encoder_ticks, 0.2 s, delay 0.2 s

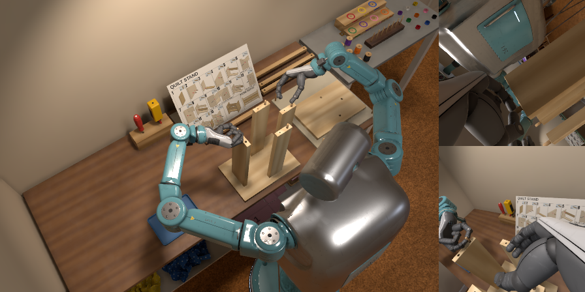R joints 78 52 -39 109 -75 79 -114, 434 -135 1253, -36 73 -58, 93 25 -27, 38, tips 15 20 124, 21 74 125, 4 73 125. L joints 90 43 -82 85 -15 76 12, 452 56 1196, 18 -97 -18, 98 18 2, 0, tips 18 -37 106, 20 -54 108, 7 -45 63. Torso joints 349. Base. Camera -164 540 2397, 43 -27 -86, -57 -82 -2
2938,2641,1601,3286,1195,2944,752,38,15,20,124,21,74,125,4,73,125,3070,2534,1119,3015,1881,2912,2185,0,18,-37,106,20,-54,108,7,-45,63,349,0,0,2048

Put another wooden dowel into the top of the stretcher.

2938,2641,1602,3287,1196,2944,752,38,15,19,124,21,74,125,4,73,125,3065,2534,1117,3016,1878,2911,2181,2,17,-35,106,19,-58,108,7,-46,62,349,0,0,2048
